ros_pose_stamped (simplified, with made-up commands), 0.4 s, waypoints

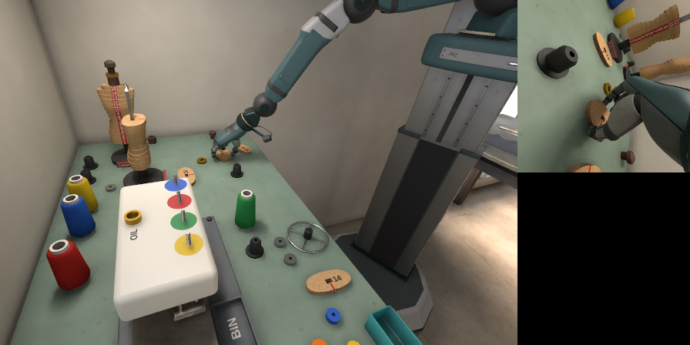R 505 -514 15, -14 -37 -92, 93 -36 0, 33, tips 15 13 124, 15 79 126, 7 43 74. Base. Camera 1017 131 478, -62 -57 -54, -71 70 7
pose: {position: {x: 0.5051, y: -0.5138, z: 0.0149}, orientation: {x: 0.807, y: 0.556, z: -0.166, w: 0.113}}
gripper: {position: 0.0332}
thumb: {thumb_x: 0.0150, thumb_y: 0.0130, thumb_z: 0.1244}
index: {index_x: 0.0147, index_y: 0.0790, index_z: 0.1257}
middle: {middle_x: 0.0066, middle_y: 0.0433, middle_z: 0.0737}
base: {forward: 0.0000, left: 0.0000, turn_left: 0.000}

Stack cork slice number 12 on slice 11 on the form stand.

pose: {position: {x: 0.5047, y: -0.4866, z: 0.0663}, orientation: {x: 0.809, y: 0.551, z: -0.169, w: 0.116}}
gripper: {position: 0.0183}
thumb: {thumb_x: 0.0160, thumb_y: 0.0214, thumb_z: 0.1234}
index: {index_x: 0.0158, index_y: 0.0719, index_z: 0.1246}
middle: {middle_x: 0.0067, middle_y: 0.0434, middle_z: 0.0685}
base: {forward: -0.0001, left: 0.0000, turn_left: 0.000}
